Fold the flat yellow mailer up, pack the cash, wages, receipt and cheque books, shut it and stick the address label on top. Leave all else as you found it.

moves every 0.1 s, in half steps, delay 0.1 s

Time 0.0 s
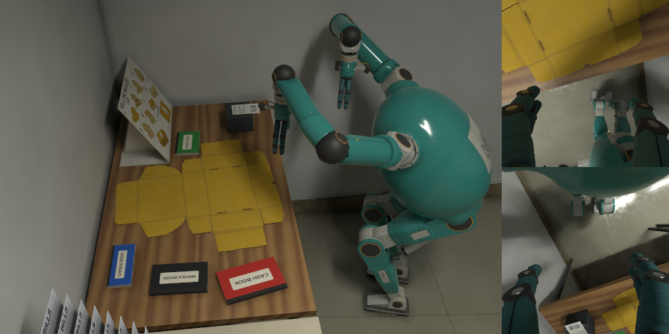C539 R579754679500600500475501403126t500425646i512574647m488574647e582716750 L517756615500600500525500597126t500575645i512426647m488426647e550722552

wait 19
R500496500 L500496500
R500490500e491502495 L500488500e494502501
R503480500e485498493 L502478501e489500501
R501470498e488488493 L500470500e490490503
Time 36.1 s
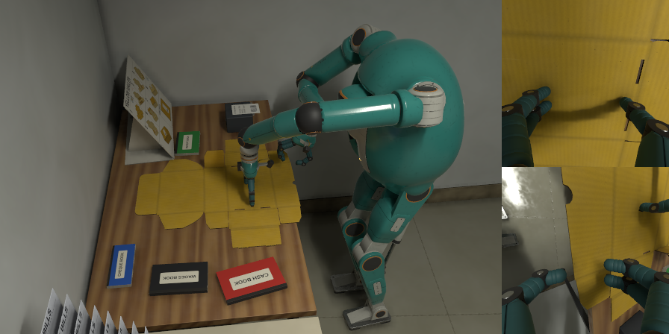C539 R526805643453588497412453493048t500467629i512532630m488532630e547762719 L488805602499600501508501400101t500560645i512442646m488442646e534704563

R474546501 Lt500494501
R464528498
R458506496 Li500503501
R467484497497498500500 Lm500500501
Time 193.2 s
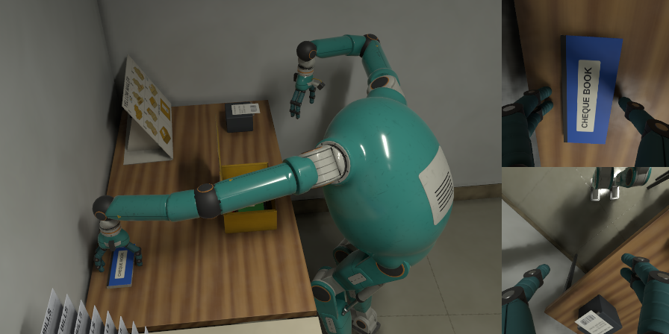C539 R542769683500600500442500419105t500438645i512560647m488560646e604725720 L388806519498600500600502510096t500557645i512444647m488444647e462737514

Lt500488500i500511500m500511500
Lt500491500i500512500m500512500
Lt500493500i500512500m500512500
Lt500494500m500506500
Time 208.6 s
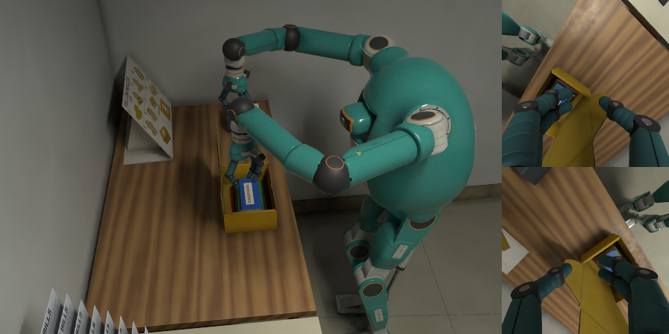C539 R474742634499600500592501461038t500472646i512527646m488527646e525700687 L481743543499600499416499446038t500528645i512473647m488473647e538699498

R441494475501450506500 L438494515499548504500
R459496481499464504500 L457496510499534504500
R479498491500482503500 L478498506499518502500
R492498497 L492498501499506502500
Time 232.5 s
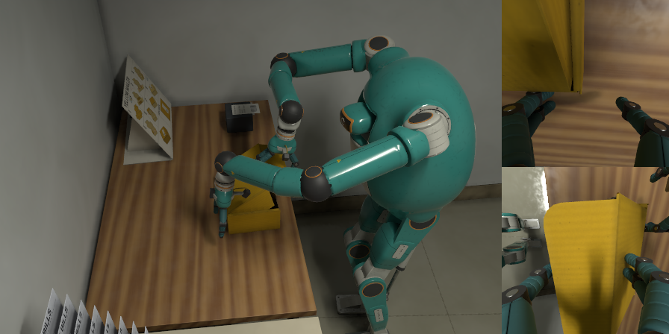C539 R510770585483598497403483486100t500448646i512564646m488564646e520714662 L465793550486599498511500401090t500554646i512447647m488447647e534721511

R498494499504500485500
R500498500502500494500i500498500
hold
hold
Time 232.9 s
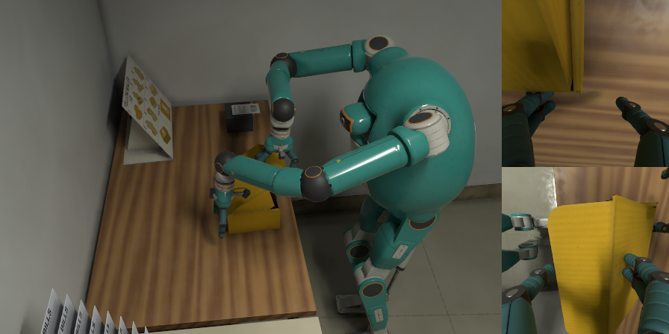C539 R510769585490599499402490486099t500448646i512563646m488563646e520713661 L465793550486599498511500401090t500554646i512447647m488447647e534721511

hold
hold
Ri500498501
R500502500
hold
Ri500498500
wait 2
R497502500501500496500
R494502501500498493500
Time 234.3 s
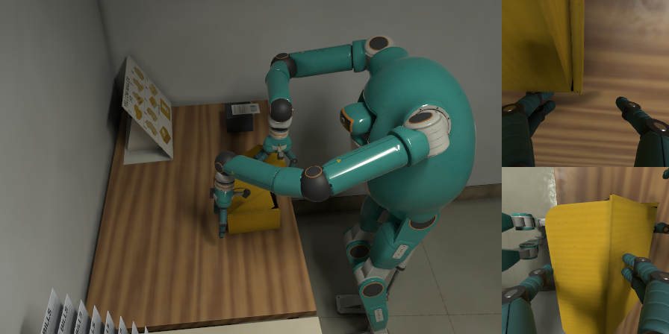C539 R509770585488599498402488485099t500446646i512561646m488562646e520714661 L465793550486599498511500401090t500554646i512447647m488447647e534721511

R488520499497500520500m500500501
R484520498497500520500t500504500e500502503
R481520498498500516500
R477518497499500512500t500505500i500499500m500500499
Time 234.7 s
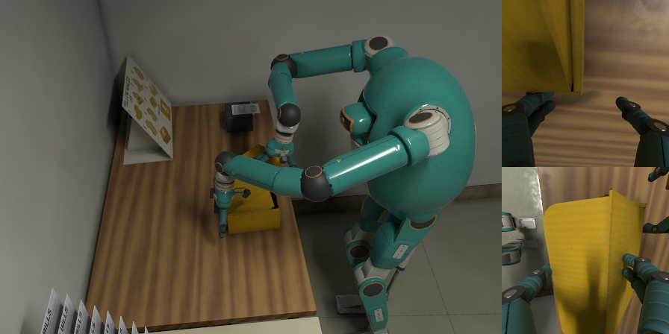C539 R506774585473596496405473485100t500445646i512562646m488563647e520715662 L465793550486599498511500401090t500554646i512447647m488447647e534721511

R472516496t500505500i500500501m500500499
R468514496500500497500t500506500i500500501
R465512493500500490500i500499500
R464510495501500486500t500506501
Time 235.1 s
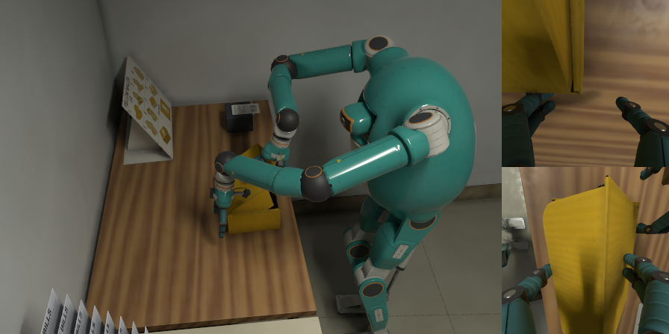C539 R501777584471596496405471485100t500446645i512563646m488564646e521717661 L465793550486599498511500401090t500554646i512447647m488447647e534721511

R465508493502500481500t500506501m500499501
R469506494503500480500t500506501
R481504495503500487500i500498501 Li500501500
hold
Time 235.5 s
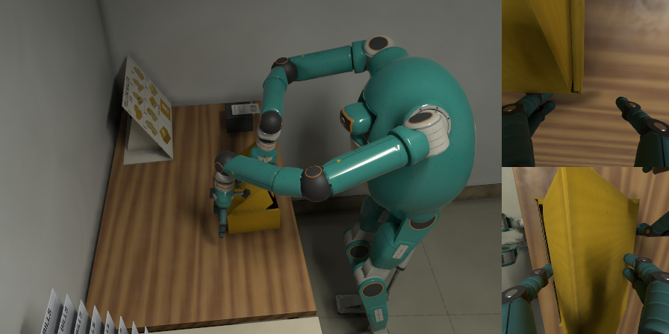C539 R495779583482598497403482485099t500447646i512563645m488564646e520717658 L465793550486599498511500401090t500554646i512447647m488447647e534721511

Ri500497501
hold
Rm500498500
R503508500500500500500
R506514499499500502500
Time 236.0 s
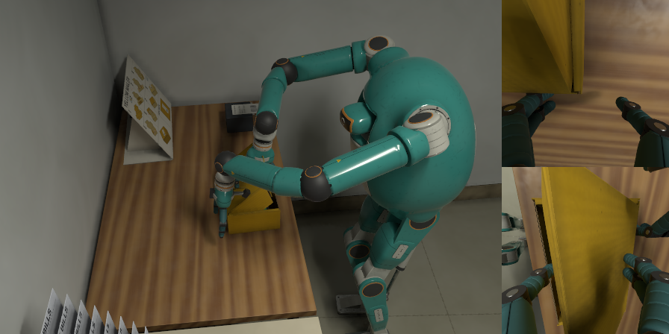C539 R494779583484599498402484485098t500448646i512563646m488564646e520717657 L465793550486599498511500401090t500554646i512447647m488447647e534721511

R507518500 Li500500499
R507516500t500503500i500496501
R506514502i500495501m500496501
R504512501502500494500i500493502 Li500499500
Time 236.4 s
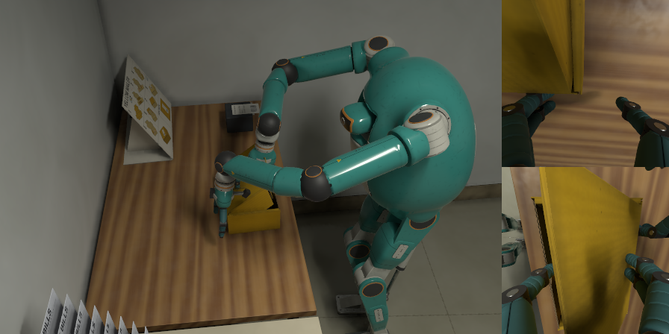C539 R495781583481598497403481485100t500449646i512565645m488566645e521718658 L465793550486599498511500401089t500554646i512448646m488447647e534721511

R504514501503502490500m500494502
R504514501504500485500i500491502
R504514501503500487500i500491503m500493503
Ri500491503m500492503 Li500499501
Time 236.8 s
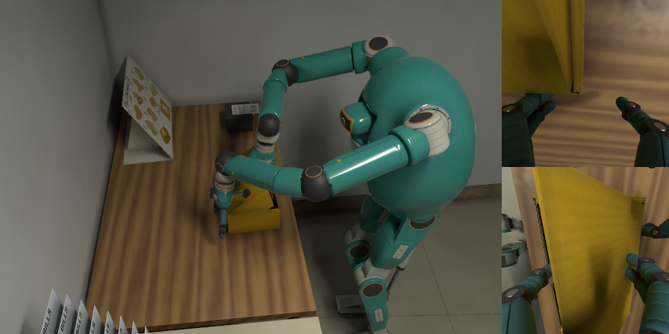C539 R496782583485599498402485485100t500448646i512564645m488565646e521719657 L465793550486599498511500401090t500554646i512447646m488447647e534721511

Ri500493502m500494502
hold
R502506501502500494500m500495501
R502510501503500490500t500504499
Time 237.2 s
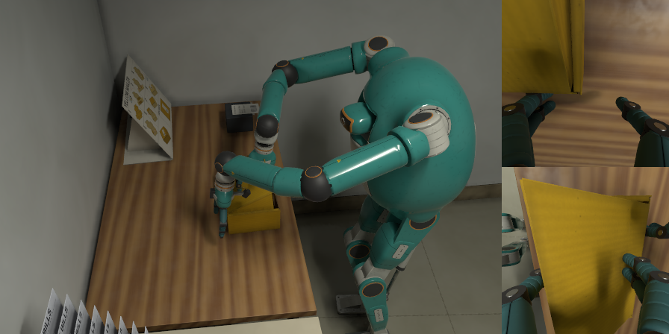C539 R496782583486599498402486486098t500447646i512562646m488563647e521719657 L465793550486599498511500401090t500554646i512446647m488447647e534721511

R502512501501500486500m500496500
R502512501502500484500t500503500i500495501
R504512501502500484500t500502501i500498501m500499501 Li500501500
R509512502504500485500t500502501m500500501 Li500501499
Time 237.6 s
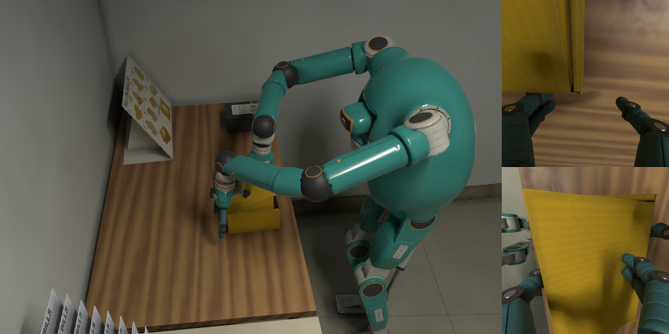C539 R496783583492600498401492486098t500446645i512561646m488562646e521719656 L465793550486599498511500401090t500554646i512446647m488447647e534721511

R510512503504500485500t500503501i500499501m500501501
R510510503504498485500t500495501i500499501m500501501
R513506503503498487500t500492501i500498502
R513498503500500490500t500490500m500500501
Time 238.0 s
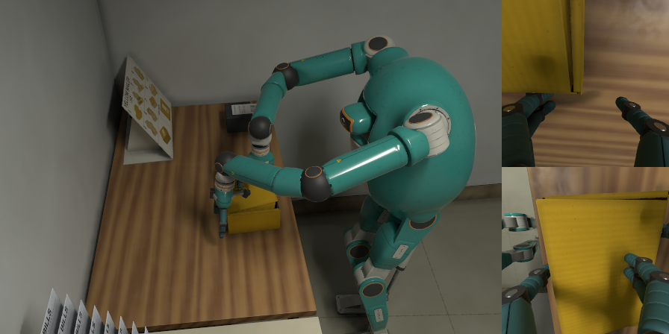C539 R498784584500600500401500485106t500443647i512565646m488567646e521720654 L465793550486599498511500401090t500554646i512447646m488447647e534721511

R512488501500500493500t500493499
R515484504
R523482503501500498500e498486509
R550488508i500501499m500498499e498492519
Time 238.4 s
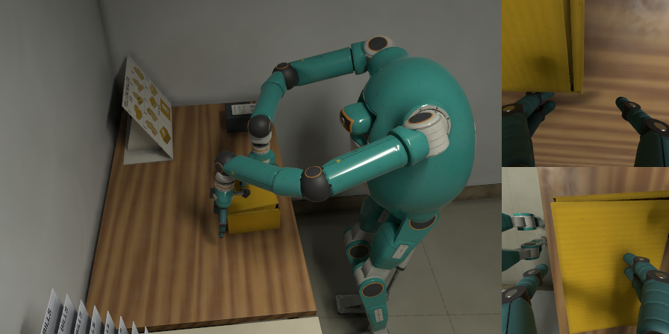C539 R501781584503600500401503485113t500434646i512563648m488566647e521719656 L465793550486599498511500401090t500554646i512447646m488447647e534721511

R573496510i500502499e501502526
R564506512
R541510506500500497500
R520518503m500501500
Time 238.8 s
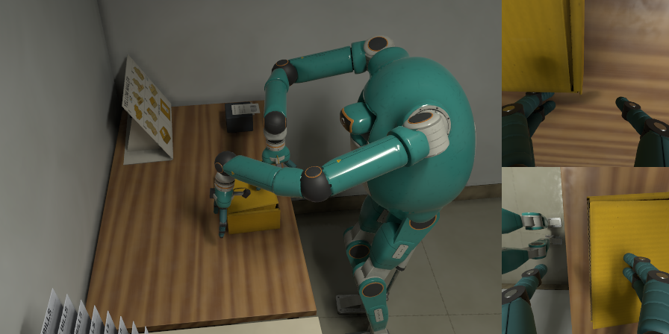C539 R514781586503600500401503485113t500434646i512564647m488564646e521720660 L465793550486599498511500401090t500554646i512447646m488447647e534721511

R510524500501500496500i500501500
R504526501
R502522501m500499501
R502512501i500498500
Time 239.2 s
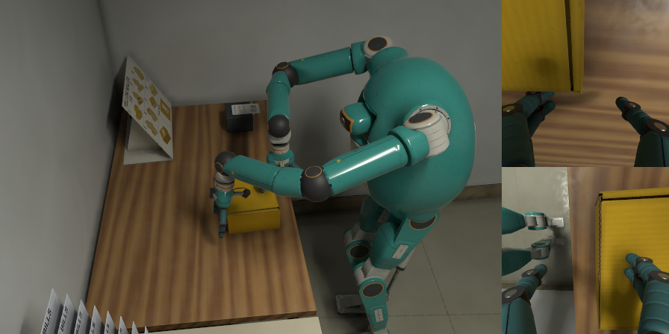C539 R516785586504600501401504485116t500434646i512567646m488566646e522722660 L465793550486599498511500401090t500554646i512447646m488447647e534721511

Ri500497500m500498501
R500504500
Rm500497501
R500502500t500504500i500494501m500494501 L498500499
R500488500t500511500i500487501m500487501 L491492488
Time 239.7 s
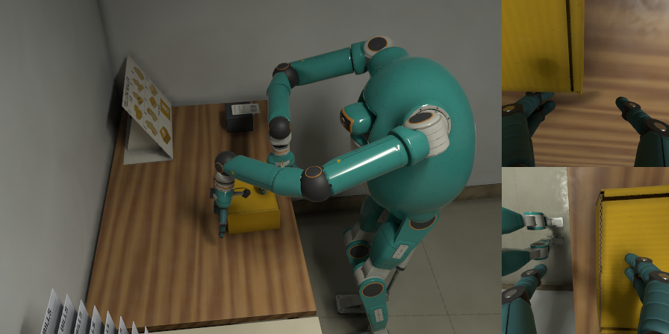C539 R516786586504600501401504485115t500434646i512565646m488567646e522723660 L465793550486599498511500401090t500554646i512447646m488447647e534721511

R499468502i500487500m500487500 L484480475
R491442511499500502500t500508500i500489500m500489500 L489458456
R485430529501500506500t500505500i500489500m500489500 L499440439
R471446561499500514500t500504500i500488500m500488500 L507426425
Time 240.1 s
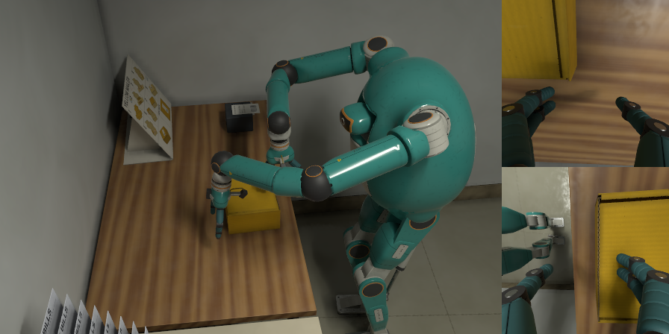C539 R515777588503600500401503485090t500445646i512551647m488553647e521717663 L463786543486599498511500401090t500554646i512447646m488447647e536716506

R456474590497502520500t500506500i500488500m500488500 L520426425
R448492604496502525500t500508500i500488500m500488500e521478607 L555442449499500494500
R448494607498502526500t500509500i500488500m500488500 L591466477499502492500
R448494607498500526500t500509500i500488500m500488500 L613482494500502490500e549480429
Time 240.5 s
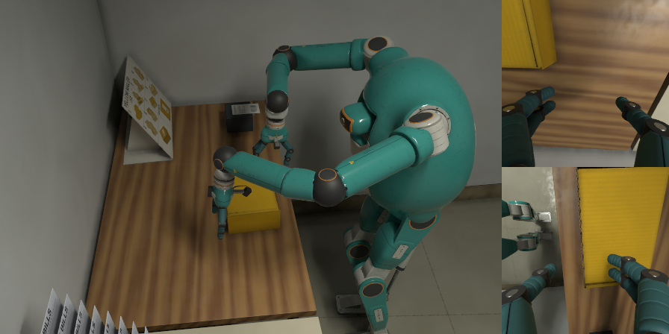C539 R505771607487599498402487486069t500452646i512537647m488539647e525712685 L471772530487599498510500401090t500554646i512447646m488447647e544709491

R448496604498500526500t500509500i500488500m500488500 L620492504501502488500e549484437
R448496607498502526500t500511500i500495500m500489500 L621496510501502488500e549486447
R450496608498502526500t500512500i500495500m500494500 L620496509501502488500
R460498611496502528500t500512500i500496500m500495500 L611494507501500488500
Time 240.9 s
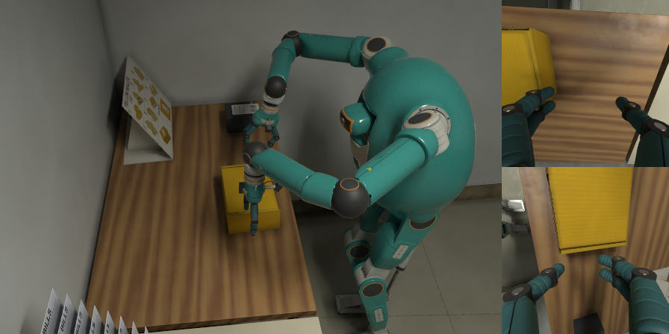C539 R493770631468595497406468488045t500464646i512526647m488525647e536709706 L497770531494600499509500400090t500554646i512447646m488447647e554706478

R474506613496502528500t500506500i500499500m500499500 L598498507500500490500
R488510617497500530500t500509498i500491498m500491498 L574498506500502493500
R507514616497500530500t500504500i500499500m500499500e603472582 L549500505502500494500
R521518614497502530500t500508498i500494499m500495499e608464570 L523500503
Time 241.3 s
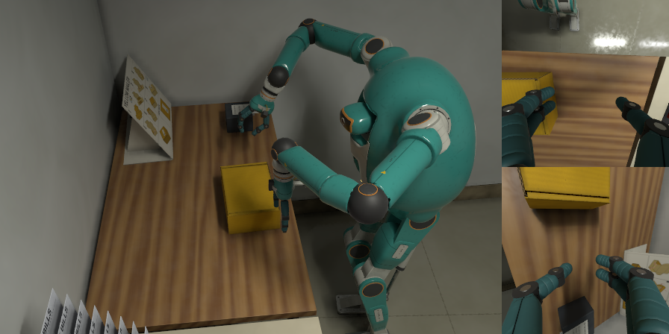C539 R488771655449586494415448489028t500475645i512520646m488520646e556705725 L516769532499600499508500400090t500554646i512447646m488447647e561704473

R532522613497502530500t500501501i500503501m500503501
R540524609497502530500
R544526607496502528500
R541524594496500525500
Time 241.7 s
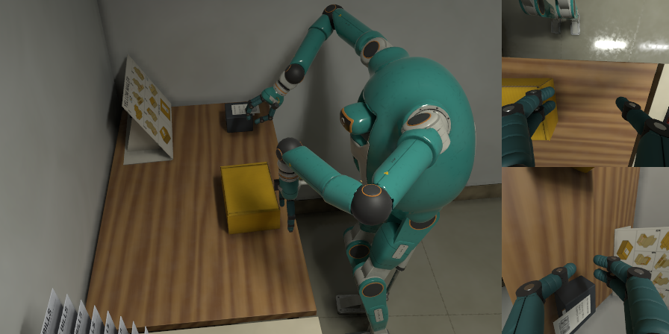C539 R495775680431572493429430492027t500477646i512521647m488521647e579696735 L517769533500600500508500400090t500554646i512447646m488447647e561704473

R535520585497500523500 L500500500
R533520581499502522500
R532520583499502522500
R534520584499502522500
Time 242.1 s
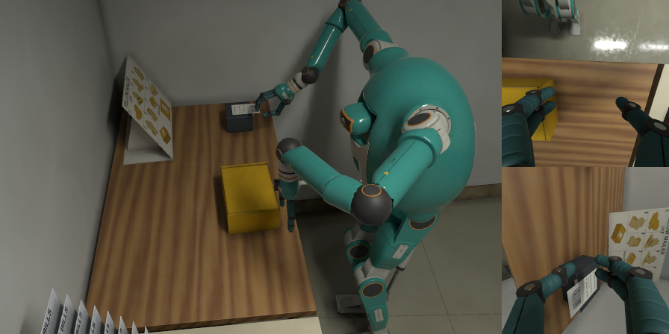C539 R503780699420559493441419494028t500477646i512522647m488522647e589690736 L517769533500600500508500400090t500554646i512447646m488447647e561704473

R534520584497500523500
R535520585497500523500
R530516569497500520500
R520512546497500513500
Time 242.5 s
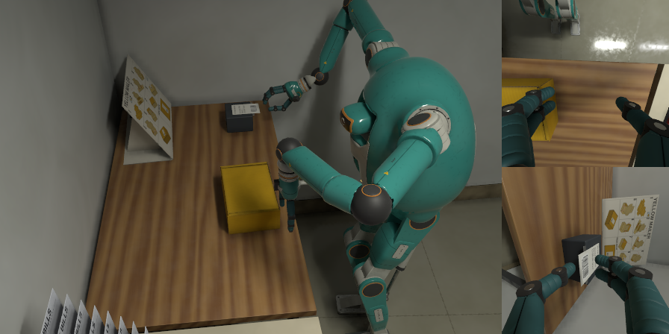C539 R511784717411545492455411495028t500477646i512522647m488522647e592691737 L517769533500600500508500400090t500554646i512447646m488447647e561704473

R510506523500500507500
R503502510
hold
R500500500
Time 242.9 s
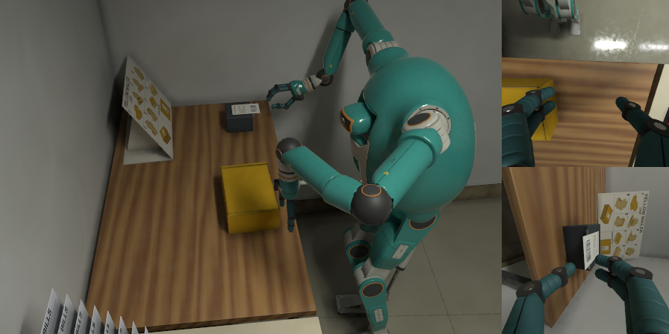C539 R513785721409541492459409496028t500477646i512522647m488522647e593692737 L517769533500600500508500400090t500554646i512447646m488447647e561704473

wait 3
R498498499
hold
hold
R486512499498500509500
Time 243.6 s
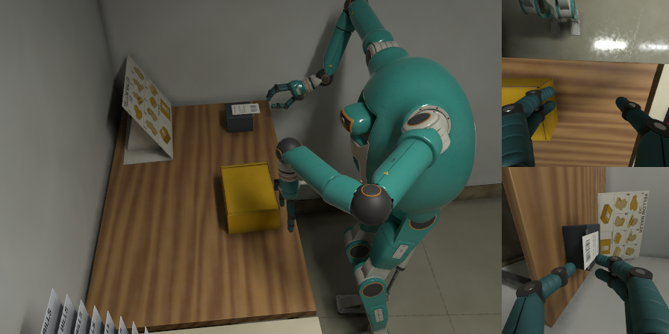C539 R513784721409541492459409496028t500477646i512522647m488522647e593692737 L517769533500600500508500400090t500554646i512447646m488447647e561704473

R470522497496500515500e503562510
R460530497497500518500e504580508
R455530496498500519500
R462526496499500514500
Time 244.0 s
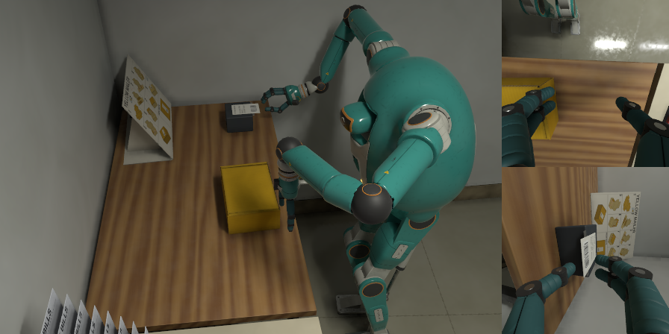C539 R505791720405529490471404498028t500477646i512522647m488522647e593708739 L518769533501600500508500400090t500554646i512447646m488447647e561705473

R462504496
R470502497
R474500498
R484500498
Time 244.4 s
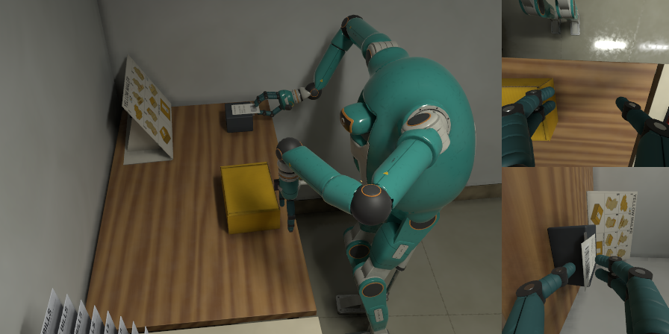C539 R498791720404526490474403498028t500477646i512522647m488522647e592713738 L517769533500600500508500400090t500554646i512447646m488447647e561704473

hold
R500500500
Rt500505500i500495500m500495500
Rt500506500i500494500m500494500
Rt500506500
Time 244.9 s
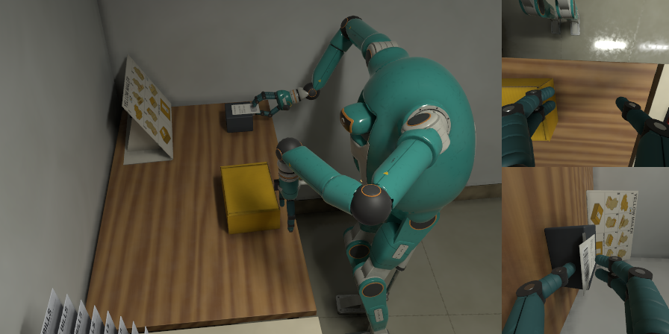C539 R497791720404526490474403498027t500477646i512522647m488521647e591713738 L517769533500600500508500400090t500554646i512447646m488447647e561705473

Rt500506500i500494500m500494500
Rt500506500i500494500m500494500
Rt500506500i500494500m500494500
Rt500506500i500494500m500494500
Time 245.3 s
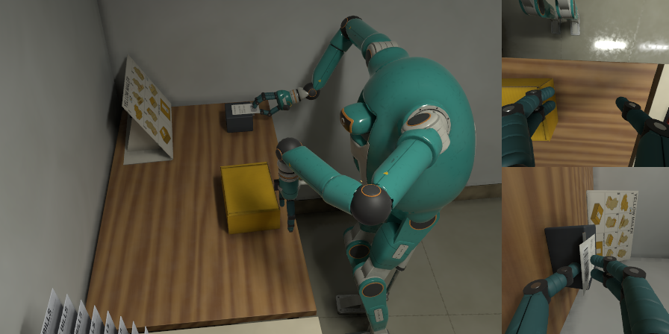C539 R497791720404526490474403498010t500486646i512513647m488513647e591713738 L517769533500600500508500400090t500554646i512447646m488447647e561705473

Rt500506500i500494500m500494500
Rt500506500i500494500m500494500
Rt500503499i500498499m500497499
Rt500507496i500495497m500494497
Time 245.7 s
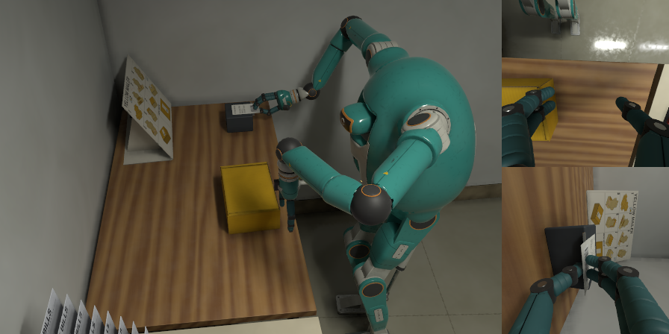C539 R497791720404526490474403498000t500492647i512508648m488508648e592713738 L517769533500600500508500400090t500554646i512447646m488447647e561705473

Rt500512493i500491495m500491495
Rt500513493i500490495m500489495
Ri500490496
hold
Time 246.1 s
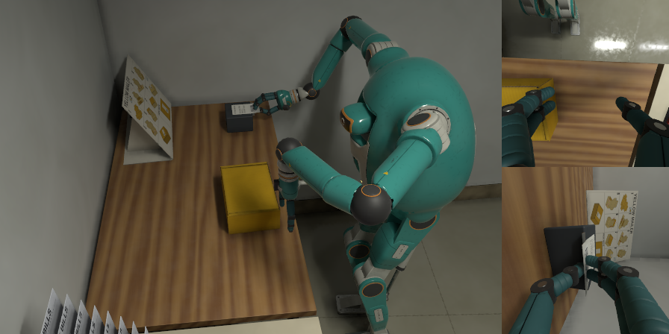C539 R497791720404526490474403498000t500493645i512507646m488507647e591713738 L517769533500600500508500400090t500554646i512447646m488447647e561704473

hold
hold
hold
hold
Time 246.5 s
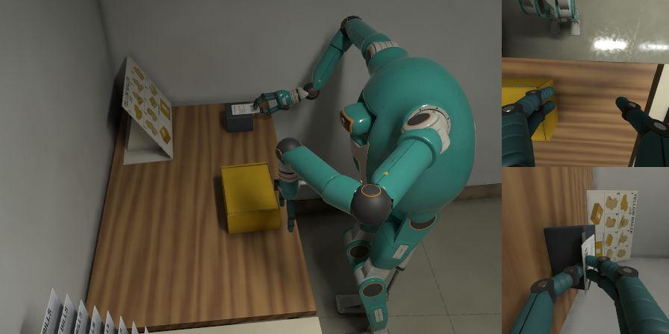C539 R497791720404526490474403498000t500494645i512507646m488507647e591713738 L517769533500600500508500400090t500554646i512447646m488447647e561705473

hold
R504492501
R507482500
R514472501
